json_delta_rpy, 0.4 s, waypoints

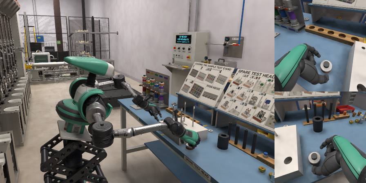R 540 -520 847, 34 46 -82, 81 -58 0, 41, tips 15 8 124, 15 85 125, 6 44 74, -10 40 66, -21 39 60. L 564 -136 850, 40 -42 -82, -71 -70 1, 41, tips 15 -8 124, 15 -85 126, 6 -43 74, -10 -40 66, -22 -39 60. Base. Camera -157 -1371 1407, 39 89 -25, 91 -41 0

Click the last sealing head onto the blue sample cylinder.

{"right": {"position": {"x": 10.0, "y": 12.5, "z": -24.5}, "rotation": {"roll": 0.4, "pitch": -0.5, "yaw": 0.4}, "grip": 0.44, "thumb": {"thumb_x": 0.0, "thumb_y": 0.1, "thumb_z": 0.0}, "index": {"index_x": 0.0, "index_y": 0.1, "index_z": 0.0}, "middle": {"middle_x": 0.0, "middle_y": -0.4, "middle_z": -0.5}, "ring": {"ring_x": -0.2, "ring_y": 0.0, "ring_z": 0.4}, "little": {"little_x": 0.2, "little_y": 0.0, "little_z": 0.1}}, "left": {"position": {"x": 14.7, "y": -10.0, "z": -26.3}, "rotation": {"roll": -0.1, "pitch": -0.2, "yaw": 0.0}, "thumb": {"thumb_x": -0.8, "thumb_y": 0.6, "thumb_z": 0.0}, "middle": {"middle_x": 0.0, "middle_y": 0.0, "middle_z": 0.1}, "ring": {"ring_x": -0.1, "ring_y": 0.0, "ring_z": 0.2}, "little": {"little_x": 0.7, "little_y": -0.1, "little_z": -0.8}}, "base": {"forward": 0.1, "left": -0.1, "turn_left": 0.0}}
